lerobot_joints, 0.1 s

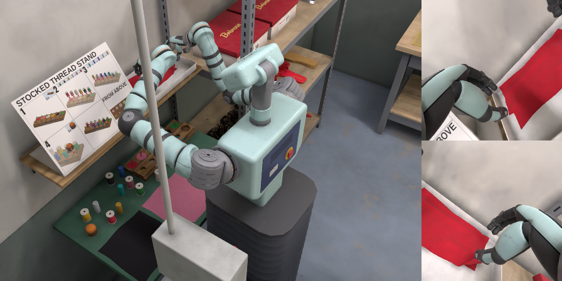R joints 56 14 9 103 58 -128 60, 573 -206 523, 30 14 -94, 95 -2 30, 40, tips 13 13 104, 17 65 105, 3 66 105. L joints 92 25 -58 84 79 -110 105, 562 -33 521, 24 0 -97, -97 0 -24, 34, tips 12 -16 105, 18 -62 105, 3 -63 106. Torso joints 401. Base. Camera -525 885 1544, 45 -55 -71, -79 -62 -2
{"right_j1.pos": 55.7, "right_j2.pos": 13.9, "right_j3.pos": 9.2, "right_j4.pos": 103.5, "right_j5.pos": 58.2, "right_j6.pos": -128.4, "right_j7.pos": 59.6, "right_grip.pos": 50, "right_thumb_x.pos": 12.5, "right_thumb_y.pos": 13.0, "right_thumb_z.pos": 104.4, "right_index_x.pos": 17.4, "right_index_y.pos": 65.4, "right_index_z.pos": 104.9, "right_middle_x.pos": 3.5, "right_middle_y.pos": 65.8, "right_middle_z.pos": 105.1, "left_j1.pos": 92.3, "left_j2.pos": 25.1, "left_j3.pos": -57.6, "left_j4.pos": 83.6, "left_j5.pos": 78.6, "left_j6.pos": -110.1, "left_j7.pos": 105.4, "left_grip.pos": 42, "left_thumb_x.pos": 12.4, "left_thumb_y.pos": -16.3, "left_thumb_z.pos": 104.6, "left_index_x.pos": 17.9, "left_index_y.pos": -62.4, "left_index_z.pos": 105.1, "left_middle_x.pos": 3.4, "left_middle_y.pos": -62.8, "left_middle_z.pos": 105.6, "t1.pos": 401.5, "forward.pos": 0.0, "left.pos": 0.0, "turn_left.pos": 0.0}

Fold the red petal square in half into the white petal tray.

{"right_j1.pos": 55.7, "right_j2.pos": 13.9, "right_j3.pos": 9.1, "right_j4.pos": 103.4, "right_j5.pos": 58.1, "right_j6.pos": -128.3, "right_j7.pos": 59.5, "right_grip.pos": 50, "right_thumb_x.pos": 12.6, "right_thumb_y.pos": 12.9, "right_thumb_z.pos": 104.4, "right_index_x.pos": 17.4, "right_index_y.pos": 65.4, "right_index_z.pos": 104.9, "right_middle_x.pos": 3.5, "right_middle_y.pos": 65.2, "right_middle_z.pos": 105.1, "left_j1.pos": 90.9, "left_j2.pos": 25.1, "left_j3.pos": -58.2, "left_j4.pos": 83.9, "left_j5.pos": 76.9, "left_j6.pos": -108.9, "left_j7.pos": 105.2, "left_grip.pos": 30, "left_thumb_x.pos": 12.4, "left_thumb_y.pos": -19.3, "left_thumb_z.pos": 104.6, "left_index_x.pos": 17.9, "left_index_y.pos": -61.4, "left_index_z.pos": 105.1, "left_middle_x.pos": 3.4, "left_middle_y.pos": -61.8, "left_middle_z.pos": 105.6, "t1.pos": 401.5, "forward.pos": -0.1, "left.pos": 0.0, "turn_left.pos": 0.0}
